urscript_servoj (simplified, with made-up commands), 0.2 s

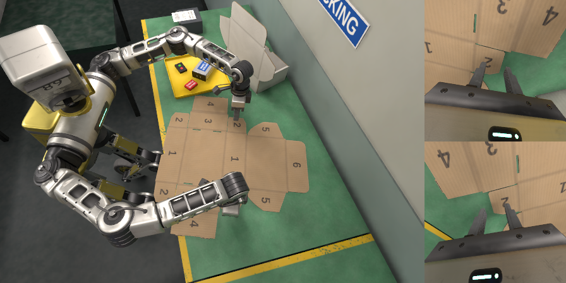R joints 108 29 -107 60 113 -88 29, 568 -204 58, 0 10 -100, -1 100 10, 40. L joints 104 26 -98 63 -74 91 -143, 562 165 52, 0 -9 -100, -1 100 -9, 40. Torso joints 221. Base. Camera 537 -459 881, -6 50 -86, 99 12 1
right: servoj([1.8908, 0.5009, -1.8720, 1.0537, 1.9661, -1.5406, 0.4979])
right: rq_move(162)
left: servoj([1.8107, 0.4592, -1.7173, 1.0996, -1.2946, 1.5807, -2.4935])
left: rq_move(162)
set_torso([0.221])
set_base([0.000, 0.000, 0.0000])

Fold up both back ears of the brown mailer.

right: servoj([1.8513, 0.5099, -1.8728, 1.0832, 1.9435, -1.4963, 0.5145])
left: servoj([1.7680, 0.4813, -1.7280, 1.1430, -1.3192, 1.5301, -2.4771])
